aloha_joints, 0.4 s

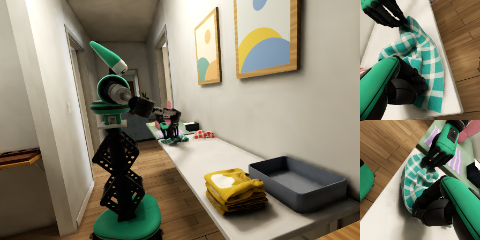R joints 55 56 -77 105 95 -52 -54, 388 -119 67, 0 -1 -100, -1 100 -1, 0, tips 15 41 125, 21 52 126, 5 49 126, -13 47 121, -28 49 109. L joints 29 51 -57 109 69 -49 -33, 368 91 21, 0 -2 -100, -26 96 -2, 0, tips 14 -59 117, 22 -49 124, 3 -48 123, -13 -54 122, -29 -56 111. Torso joints 330. Base. Camera 97 -1393 408, 27 95 -16, 95 -29 -9
[0.514, 0.885, -1.001, 1.909, 1.209, -0.852, -0.583, 0.00, 0.014, -0.059, 0.117, 0.022, -0.049, 0.124, 0.003, -0.048, 0.123, -0.013, -0.054, 0.122, -0.029, -0.056, 0.111, 0.966, 0.978, -1.344, 1.840, 1.650, -0.915, -0.939, 0.00, 0.015, 0.041, 0.125, 0.021, 0.052, 0.126, 0.005, 0.049, 0.126, -0.013, 0.047, 0.121, -0.028, 0.049, 0.109, 0.330, 0.000, 0.000, 0.000]

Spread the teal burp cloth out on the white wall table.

[0.516, 0.899, -0.991, 1.932, 1.216, -0.852, -0.577, 0.39, 0.015, -0.020, 0.125, 0.021, -0.073, 0.126, 0.004, -0.073, 0.125, -0.012, -0.074, 0.121, -0.028, -0.076, 0.109, 0.966, 0.978, -1.344, 1.840, 1.650, -0.915, -0.940, 0.00, 0.020, 0.081, 0.102, 0.019, 0.030, 0.115, 0.005, 0.038, 0.119, -0.013, 0.048, 0.121, -0.028, 0.049, 0.109, 0.330, 0.000, 0.000, 0.000]
